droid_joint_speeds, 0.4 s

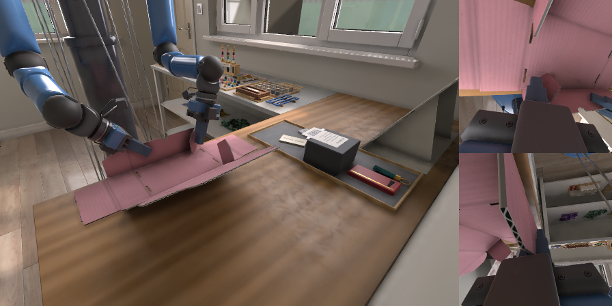R joints -6 -13 100 45 -80 89, 358 -30 810, 6 71 -70, -100 1 -7, 7. L joints -2 -9 105 18 -90 4, 399 134 806, 8 -31 -95, 0 -95 32, 0. Torso joints 720. Base. Camera 963 -205 1158, -66 54 -53, 64 77 0

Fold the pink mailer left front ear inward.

[0.00, 0.00, 0.00, 0.00, 0.00, 0.00, 1.00, -0.19, -0.10, 0.10, -0.02, 0.06, 0.18, 1.00, 0.000, 0.000, 0.000, 0.000]
